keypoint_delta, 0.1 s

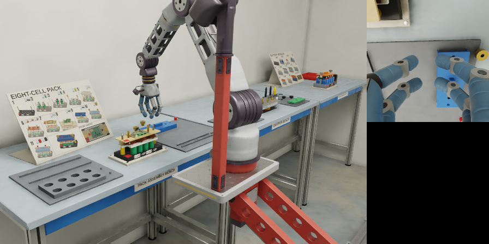R -144 444 1598, 5 100 4, -74 1 67, 22, tips 18 -20 146, 18 18 146, -18 17 146, -18 -17 146. Base. Camera 1430, 0 29 96, 100 -1 0

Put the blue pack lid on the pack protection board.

R515515563497501492490500498t500500500i500502501m500503501r500497501
